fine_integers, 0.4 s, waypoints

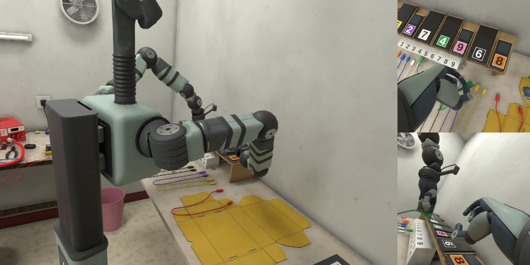R 562 -2 216, 24 83 -50, 54 31 78, 13, tips 14 21 91, 14 58 91, 5 36 62, -8 34 56. L 535 94 187, -17 -67 -72, -61 -50 61, 1, tips 15 -31 90, 16 -51 92, 6 -38 53, -8 -36 47. Base. Camera -311 -718 647, 65 68 -33, 74 -67 8
56169,-237,21587,-9461,-24754,-15268,1324,1445,2107,9077,1419,5756,9126,541,3626,6201,-847,3401,5555,53468,9446,18722,22123,-8623,1136,89,1505,-3123,9020,1634,-5140,9159,565,-3804,5281,-821,-3576,4719,0,0,0

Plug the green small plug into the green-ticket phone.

56173,-251,21594,-9461,-24758,-15264,1321,1461,2068,9062,1397,5746,9126,540,3620,6203,-849,3400,5565,53858,12269,17886,23911,-7851,2649,0,2038,-5564,7182,2034,-2940,7459,565,-3806,5271,-816,-3503,4791,0,0,1
